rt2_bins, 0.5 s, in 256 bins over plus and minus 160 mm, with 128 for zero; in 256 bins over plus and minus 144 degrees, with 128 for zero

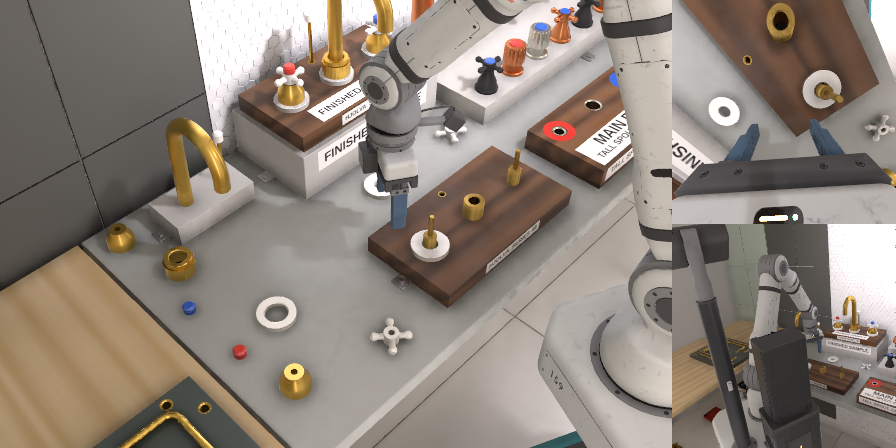R 277 -362 76, -1 1 -100, 14 99 1, 72. Base. Camera 620 414 894, -22 -67 -71, -94 34 -3

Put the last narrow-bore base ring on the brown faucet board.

0 111 55 115 128 128 121 89 128 128 128
